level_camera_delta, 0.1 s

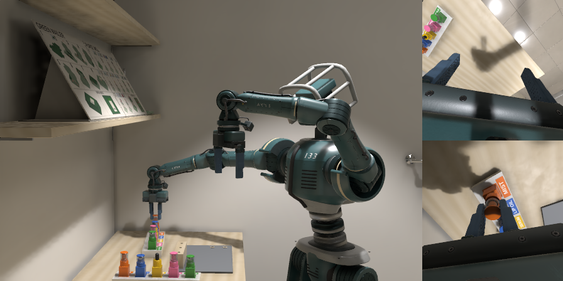R -254 517 2234, 1 100 1, 98 -1 -21, 25. L 51 196 1434, 0 100 0, 48 0 -88, 110. Base. Camera 1485, 0 7 100, 100 0 0

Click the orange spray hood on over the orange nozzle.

R500504500500500500476 B500500500
